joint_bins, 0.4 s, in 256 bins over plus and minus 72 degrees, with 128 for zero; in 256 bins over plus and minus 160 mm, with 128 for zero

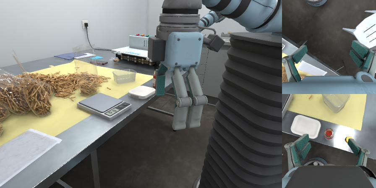R joints -34 67 124 18 -61 75, 316 -442 899, 50 -27 -82, -48 -88 0, 109. L joints 64 0 44 0 -108 0, 552 212 998, 0 0 -100, 0 100 0, 120. Torso joints 412. Camera 687 508 1173, -22 -88 -41, -97 24 2

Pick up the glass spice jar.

141 111 113 130 131 105 110 128 128 128 128 128 128 255 128
